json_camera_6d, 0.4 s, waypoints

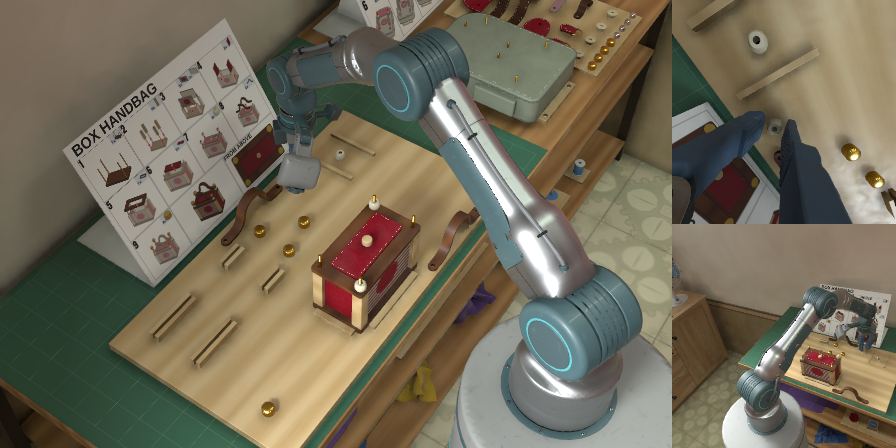R -67 -93 1866, 2 68 73, 17 72 -67, 25. Camera 1404, 0 -65 -76
{"arm": {"position": [-0.067, -0.093, 1.866], "rotation": [0.985, -0.136, 0.105, 0.171, 0.720, -0.673], "gripper": 0.025}}

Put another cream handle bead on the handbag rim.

{"arm": {"position": [-0.068, -0.088, 1.874], "rotation": [0.985, -0.136, 0.106, 0.171, 0.721, -0.671], "gripper": 0.025}}
